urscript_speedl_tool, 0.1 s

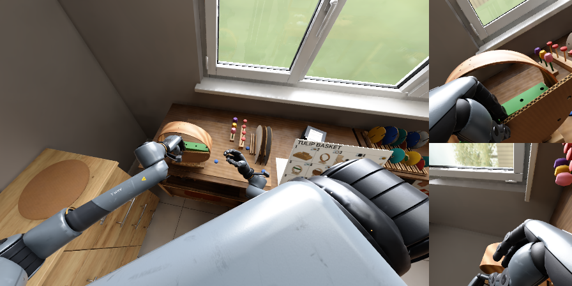R 67 605 331, -80 -58 -12, -15 1 99, 18, tips 17 30 123, 25 64 125, 6 64 124, -13 40 67. L -156 587 352, 16 98 9, -11 11 -99, 1, tips 16 -37 124, 24 -54 125, 6 -55 124, -13 -42 57. Base. Head -25 56. Camera 815, 0 83 56, 100 0 0

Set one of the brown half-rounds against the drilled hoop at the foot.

speedl(in_tool([-0.001, 0.001, -0.024, 0.00, 0.00, 0.00]), a=5) # right
rq_move(207) # right
set_thumb([0.000, 0.000, 0.000]) # right
set_index([0.000, 0.000, 0.000]) # right
set_middle([0.000, 0.000, 0.000]) # right
set_ring([0.000, 0.000, 0.000]) # right
speedl(in_tool([-0.032, -0.041, 0.056, -0.02, -0.42, 0.14]), a=5) # left
rq_move(255) # left
set_thumb([0.000, 0.000, 0.000]) # left
set_index([0.000, 0.000, 0.000]) # left
set_middle([0.000, 0.000, 0.000]) # left
set_ring([0.000, 0.000, 0.000]) # left
set_base([0.000, 0.000, 0.00])
set_head([0.00, 0.00])
